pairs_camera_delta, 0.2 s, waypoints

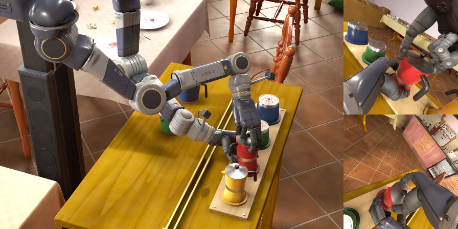R 238 79 1657, -1 82 58, 24 56 -79, 64, tips 16 6 124, 24 85 125, 7 86 126, -10 43 55, -22 42 51. L 237 143 1709, 53 80 -28, -80 36 -49, 57, tips 15 -8 124, 24 -79 125, 7 -82 125, -10 -43 56, -22 -42 51. Base. Camera 1159, 0 -81 -59

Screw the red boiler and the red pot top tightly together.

R: position x=+0 y=-2 z=+0 rotation rx=+0.2 ry=-14.9 rz=-10.8 grip=-14 thumb thumb_x=+2 thumb_y=+45 thumb_z=-11 index index_x=-2 index_y=-25 index_z=-4 middle middle_x=+0 middle_y=-24 middle_z=-6 ring ring_x=+0 ring_y=+0 ring_z=+0 little little_x=+0 little_y=+0 little_z=+0 | L: position x=+1 y=+0 z=+0 rotation rx=-0.2 ry=-0.4 rz=+0.3 grip=+7 thumb thumb_x=+0 thumb_y=+5 thumb_z=+0 index index_x=+0 index_y=-5 index_z=+0 middle middle_x=+0 middle_y=-5 middle_z=+0 ring ring_x=+0 ring_y=+0 ring_z=+0 little little_x=+1 little_y=+1 little_z=+1 | base forward=+0 left=+0 turn_left=+0.0
